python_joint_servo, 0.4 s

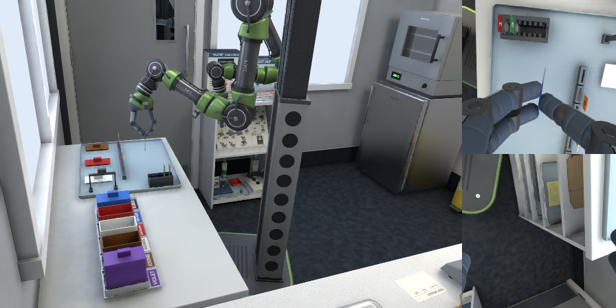R joints -12 -40 135 0 -112 -9, 224 -175 128, 35 18 -92, 87 31 39, 126, tips 0 -75 146, 12 74 147, -12 74 147. L joints -16 -4 120 -26 -88 -152, 447 179 193, -10 10 -99, 93 36 -6, 0, tips 0 7 144, 12 -5 146, -12 -6 146. Torso joints 758. Base. Camera 136 1503 746, -2 -90 -43, -100 -1 7
right.servo_j([-0.211, -0.706, 2.362, 0.005, -1.955, -0.155])
right.gripper.move(0.126)
right.move_thumb(0.000, -0.075, 0.146)
right.move_index(0.012, 0.074, 0.147)
right.move_middle(-0.012, 0.074, 0.147)
left.servo_j([-0.271, -0.071, 2.094, -0.452, -1.541, -2.653])
left.gripper.move(0.000)
left.move_thumb(0.000, 0.007, 0.144)
left.move_index(0.012, -0.005, 0.146)
left.move_middle(-0.012, -0.006, 0.146)
torso.move(0.758)
base.move(0.000, 0.000, 0.000)

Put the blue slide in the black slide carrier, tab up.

right.servo_j([-0.210, -0.705, 2.361, 0.004, -1.956, -0.156])
left.servo_j([-0.173, -0.261, 2.192, -0.458, -1.447, -2.728])
left.move_thumb(0.000, -0.006, 0.137)
left.move_index(0.012, 0.006, 0.141)
left.move_middle(-0.012, 0.004, 0.142)
